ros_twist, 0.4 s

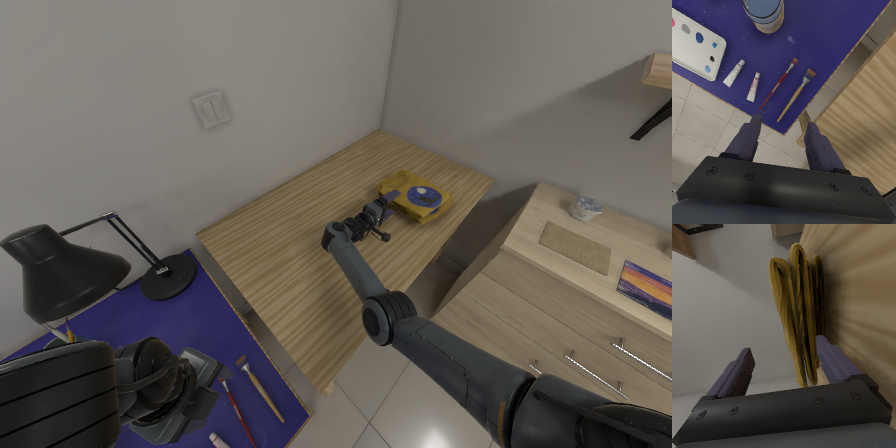R 636 -518 91, 18 -98 -4, 0 4 -100, 86. L 354 137 190, 0 0 -100, 63 -78 0, 60. Base. Head -30 50. Camera 227 -39 677, 56 -32 -77, -50 -87 0

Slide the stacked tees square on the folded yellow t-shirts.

right_twist: {linear: {x: 0.001, y: -0.001, z: 0.013}, angular: {x: 0.00, y: 0.00, z: 0.00}}
right_gripper: {position: 0.086}
left_twist: {linear: {x: 0.000, y: 0.000, z: 0.000}, angular: {x: 0.00, y: 0.00, z: 0.00}}
left_gripper: {position: 0.060}
cmd_vel: {linear: {x: 0.000, y: 0.000}, angular: {z: 0.000}}
head: {pan: 0.00, tilt: 0.00}
